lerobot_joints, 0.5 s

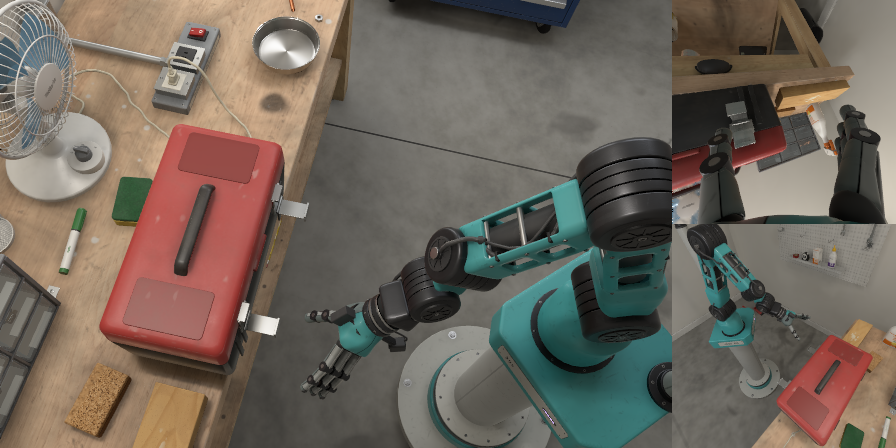R joints 30 16 135 -13 -18 -85, 469 -182 164, 73 -17 -66, 44 86 26, 106, tips 0 -64 122, 19 62 123, 0 62 123, -19 62 123. Camera 592 23 1152, -24 -34 -91, -85 52 3
{"j1.pos": 29.8, "j2.pos": 15.6, "j3.pos": 135.4, "j4.pos": -13.0, "j5.pos": -17.8, "j6.pos": -85.1, "grip.pos": 100, "thumb_x.pos": 0.0, "thumb_y.pos": -63.8, "thumb_z.pos": 121.9, "index_x.pos": 19.3, "index_y.pos": 62.4, "index_z.pos": 123.3, "middle_x.pos": 0.0, "middle_y.pos": 62.4, "middle_z.pos": 123.3, "ring_x.pos": -19.3, "ring_y.pos": 62.4, "ring_z.pos": 123.3}

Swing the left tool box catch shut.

{"j1.pos": 29.8, "j2.pos": 17.0, "j3.pos": 136.6, "j4.pos": -13.6, "j5.pos": -22.0, "j6.pos": -85.2, "grip.pos": 100, "thumb_x.pos": 0.0, "thumb_y.pos": -63.8, "thumb_z.pos": 121.9, "index_x.pos": 19.3, "index_y.pos": 62.3, "index_z.pos": 123.3, "middle_x.pos": 0.0, "middle_y.pos": 62.3, "middle_z.pos": 123.3, "ring_x.pos": -19.3, "ring_y.pos": 62.3, "ring_z.pos": 123.3}
